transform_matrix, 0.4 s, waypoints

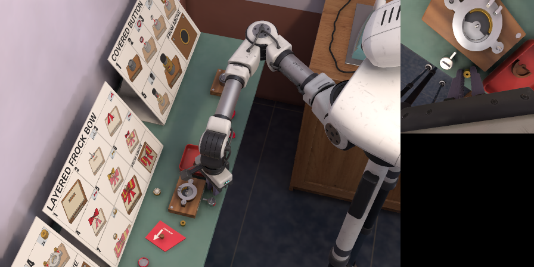R 505 236 14, 0 0 -100, 96 -28 0, 14. Base. Camera -22 979 1550, 36 -46 -81, -81 -59 -2
matrix: 0.277 0.961 0.000 0.505 0.961 -0.277 -0.003 0.236 -0.003 0.000 -1.000 0.014; gripper: 0.014
base: 0.000 0.000 0.000

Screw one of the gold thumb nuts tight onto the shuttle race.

matrix: 0.277 0.961 -0.001 0.520 0.961 -0.277 -0.003 0.243 -0.003 0.000 -1.000 0.054; gripper: 0.000
